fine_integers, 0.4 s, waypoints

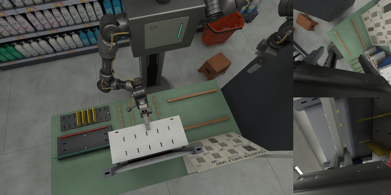R 541 -189 321, 100 0 1, 1 -1 -100, 13. L 381 380 508, 0 0 -100, 71 -70 0, 110. Base. Camera 667 -220 1109, -35 8 -93, 23 97 -1
54071,-18901,32068,-12077,12026,-12186,1287,38112,37969,50760,28990,12068,-19,11000,0,0,0

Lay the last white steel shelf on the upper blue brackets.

54980,-18784,30189,-12039,11855,-12336,0,38099,37987,50761,28990,12068,-17,11000,1,-5,1
